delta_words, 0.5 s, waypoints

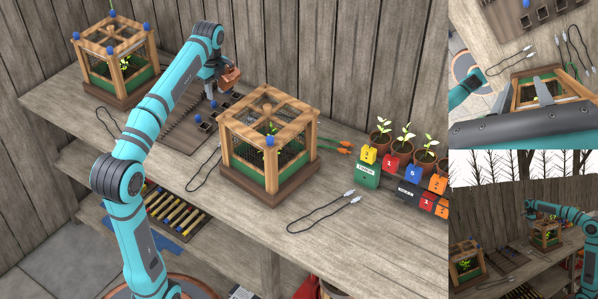R -130 1164 1515, 1 100 -1, 71 0 70, 40. Base. Camera 2298, -6 69 73, 100 9 0

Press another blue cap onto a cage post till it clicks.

R left 81 down 127 away 152 tipaway 0 B500500500
